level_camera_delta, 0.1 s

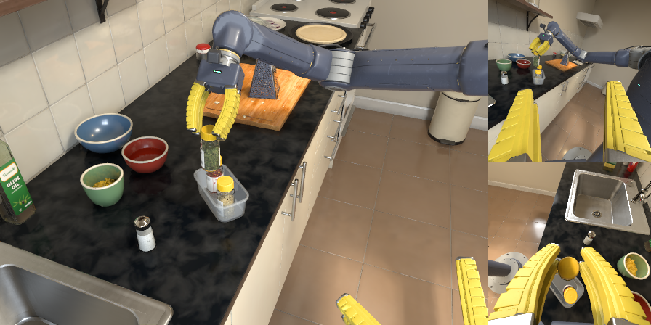R -81 459 711, -23 67 -71, -95 0 30, 35. L 186 402 290, -9 7 99, 93 -36 11, 110. Camera 689, 0 60 80, 100 0 0

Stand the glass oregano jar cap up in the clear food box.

R513501515500495499490 L500500500
